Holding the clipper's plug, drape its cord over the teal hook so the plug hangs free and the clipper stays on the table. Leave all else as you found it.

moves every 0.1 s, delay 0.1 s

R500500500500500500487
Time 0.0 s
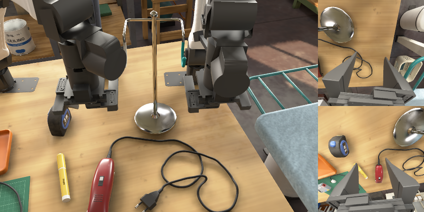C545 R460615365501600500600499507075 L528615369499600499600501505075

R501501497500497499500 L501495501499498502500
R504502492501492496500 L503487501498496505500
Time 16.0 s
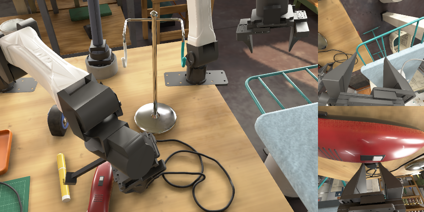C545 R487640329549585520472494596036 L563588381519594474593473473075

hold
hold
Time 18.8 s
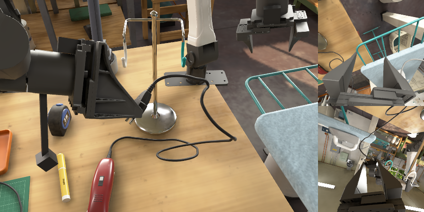C545 R490575325592529528461548579034 L563588381519594474593473473075

R507491536503482487500
R505494529503485490500
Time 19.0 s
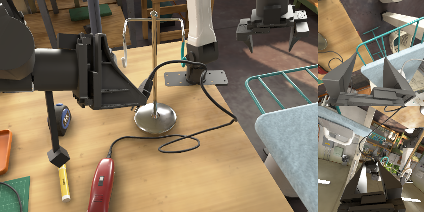C545 R491575331590523537457549576034 L563588381519594474593473473075

R504493519
R503492512500493493500
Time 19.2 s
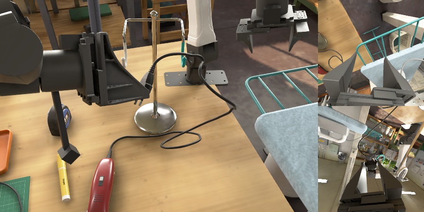C545 R491575334588519543454548574034 L563588381519594474593473473075

hold
hold
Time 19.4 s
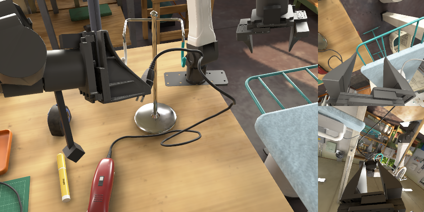C545 R492575336587517545452548574034 L563588381519594474593473473075

hold
hold
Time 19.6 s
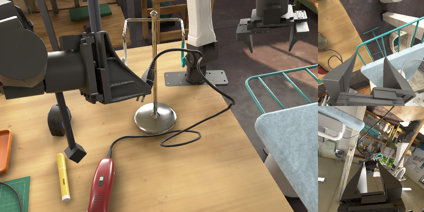C545 R492575336587516546452549573034 L563588381519594474593473473075

hold
hold
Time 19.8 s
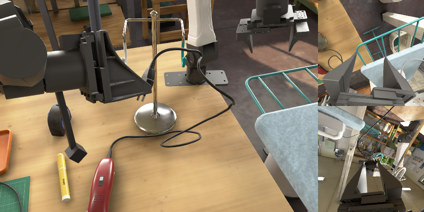C545 R492575336587516546453550573034 L563588381519594474593473473075

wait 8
R500497507
R500500512500498498500
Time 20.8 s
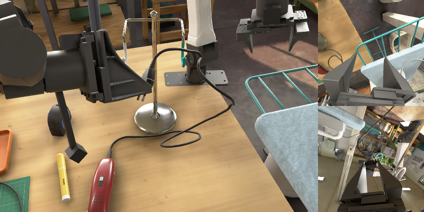C545 R492575336587516546453550573034 L563588381519594474593473473075

R500505516
R501509515
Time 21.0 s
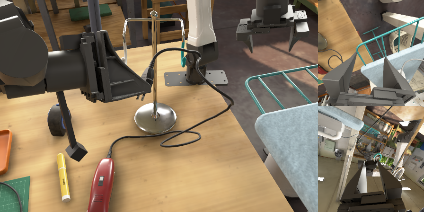C545 R492576338587516547452549573034 L563588381519594474593473473075

R502518513498499497500
R502528510
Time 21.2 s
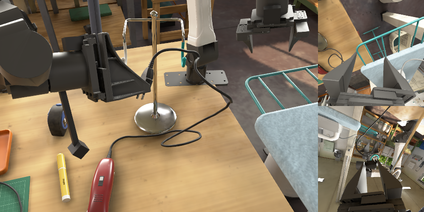C545 R491579341587516547451548573034 L563588381519594474593473473075

R503536506497500498500
R504540501496500500500
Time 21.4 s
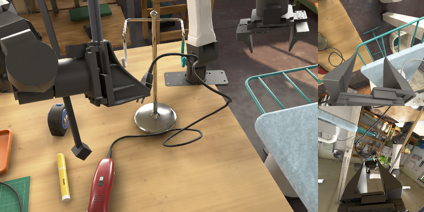C545 R491584343586516548450546574034 L563588381519594474593473473075

R506541498494500502500
R508543497493500503500
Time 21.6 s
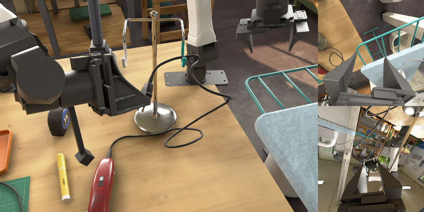C545 R491590344586516548450546574034 L563588381519594474593473473075

R510544498492500504500
R511538500492500504500
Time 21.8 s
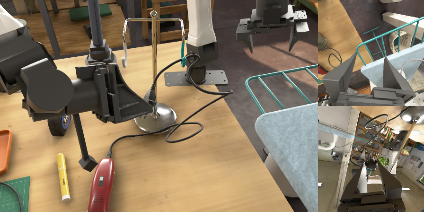C545 R492596344585519549449546572034 L563588381519594474593473473075

R509526500
R506515498494500501500
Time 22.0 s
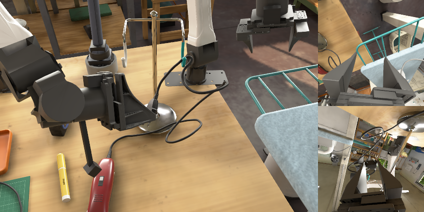C545 R494602345585522549447547571034 L563588381519594474593473473075

hold
hold
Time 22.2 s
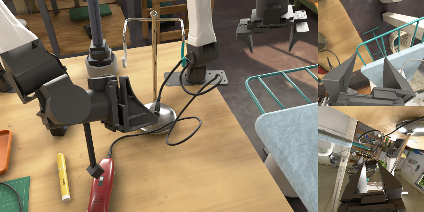C545 R495604345584523548447547570034 L563588381519594474593473473075

R502502497
hold
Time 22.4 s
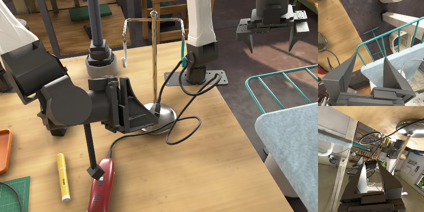C545 R495604345584524548447548570034 L563588381519594474593473473075

hold
hold
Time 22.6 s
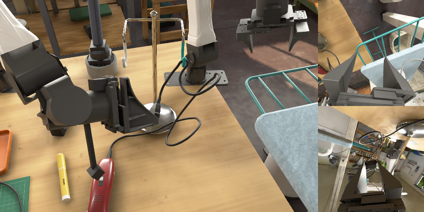C545 R495604345584524548447548570034 L563588381519594474593473473075

hold
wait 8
R501502497498500500526
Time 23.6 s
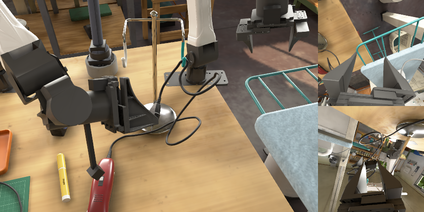C545 R495604345584524548447548570034 L563588381519594474593473473075

hold
hold
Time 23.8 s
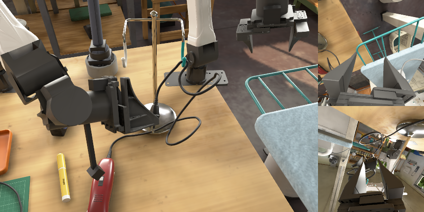C545 R495604345584524548447549569049 L563588381519594474593473473075

hold
R497502499500501501500
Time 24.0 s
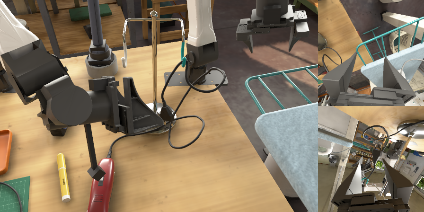C545 R495604344585524548447550569060 L563588381519594474593473473075

R489499496501503501500
R479494492502505501500
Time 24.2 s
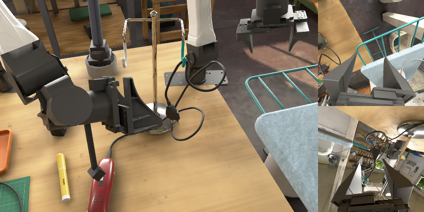C545 R495604344585524548447550569060 L563588381519594474593473473075

R468484485503507501500
R460477478504509500500
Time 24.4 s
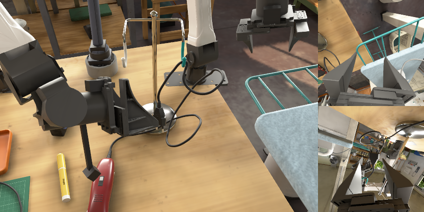C545 R492604343586524546448548571060 L563588381519594474593473473075

R454477476506510500500
R452481479507509500500
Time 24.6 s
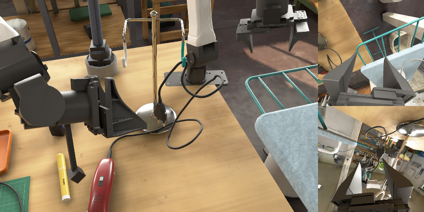C545 R486600338588524541453549573060 L563588381519594474593473473075

R456485484507508500500
R466489490506506499500
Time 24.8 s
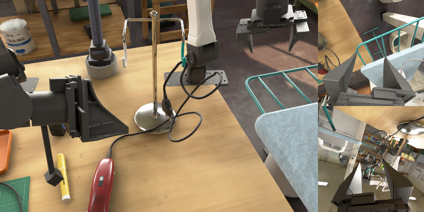C545 R479597334590523536457547577060 L564588381519594474593473473075

R479493497
R490495501503501499500
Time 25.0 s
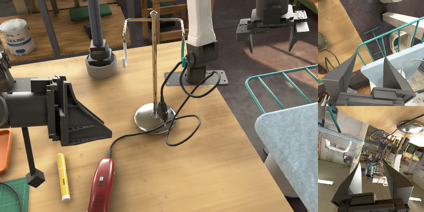C545 R473596332592522533460546580060 L563588381519594474593473473075

hold
hold
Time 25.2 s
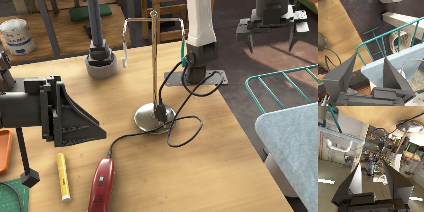C545 R472596331592521533461545580060 L563588381519594474593473473075

hold
hold
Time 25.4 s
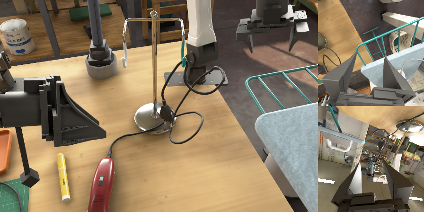C545 R472595331592521533461545580060 L563588381519594474593473473075

hold
hold
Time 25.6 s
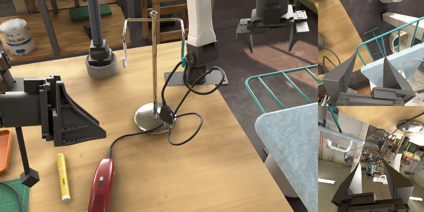C545 R472595331592521533461545580060 L563588381519594474593473473075

hold
hold
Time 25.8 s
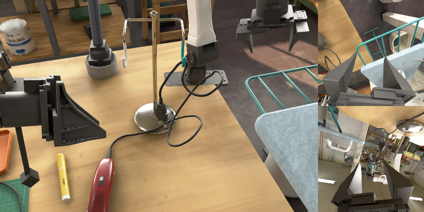C545 R472595331592521533461545580060 L563588381519594474593473473075

hold
hold
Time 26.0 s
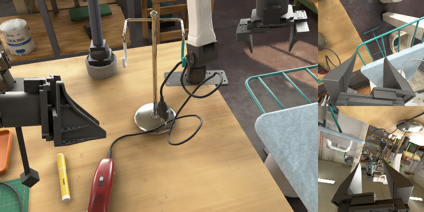C545 R472595331592521533461545580060 L563588381519594474593473473075

hold
hold
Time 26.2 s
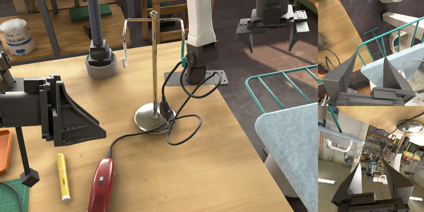C545 R472595331592521533461545580060 L563588381519594474593473473075

hold
hold
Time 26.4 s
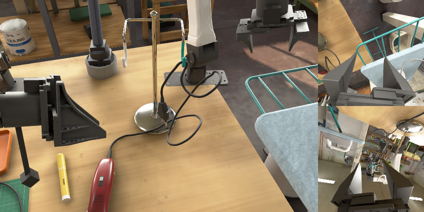C545 R472595331592521533461545580060 L563588381519594474593473473075

hold
hold
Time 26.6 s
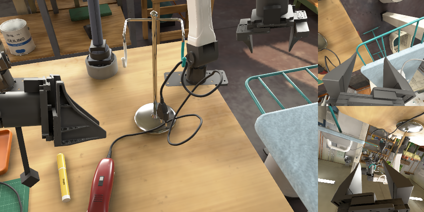C545 R472595331592521533461545580060 L563588381519594474593473473075

hold
hold
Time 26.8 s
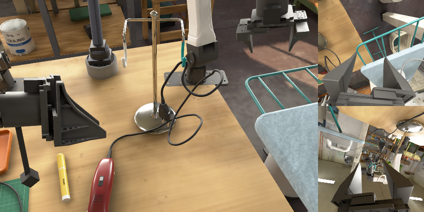C545 R472595331592521533461545580060 L563588381519594474593473473075

hold
hold
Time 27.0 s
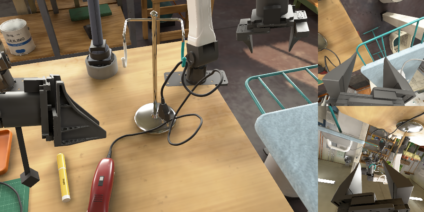C545 R472595331592521533461545580060 L563588381519594474593473473075

hold
hold
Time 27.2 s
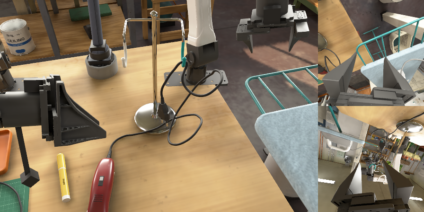C545 R472595331592521533461545580060 L563588381519594474593473473075

hold
hold
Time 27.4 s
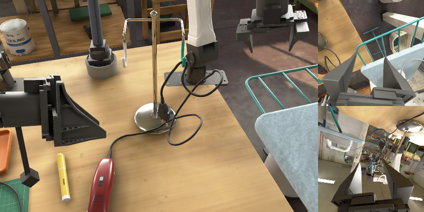C545 R472595331592521533461545580060 L563588381519594474593473473075

hold
hold
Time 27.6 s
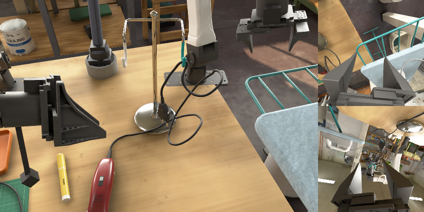C545 R472595331592521533461545580060 L563588381519594474593473473075

hold
hold
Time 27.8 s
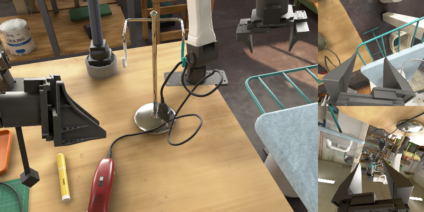C545 R472595331592521533461545580060 L563588381519594474593473473075

done
